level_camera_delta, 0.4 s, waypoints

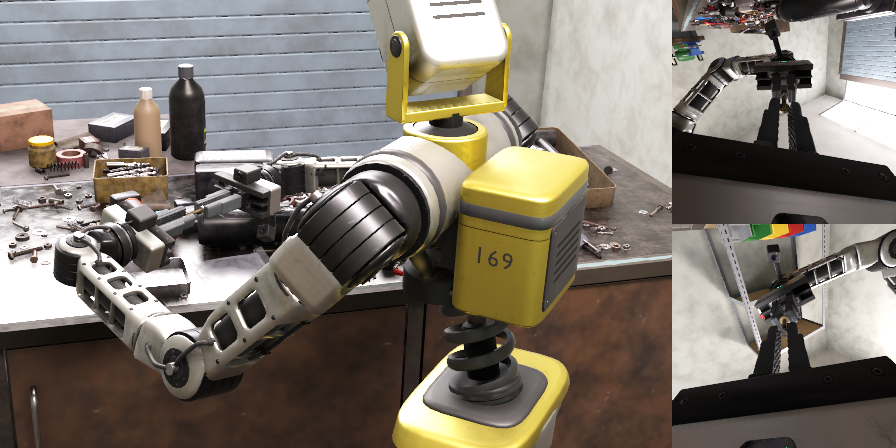R -192 604 1494, -61 -1 -79, 79 7 -61, 10. L -224 604 1452, 60 0 80, -75 -34 57, 12. Camera 1619, 1 39 92, 100 -3 0

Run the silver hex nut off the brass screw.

R500500500529500538490 L500500500472500462488
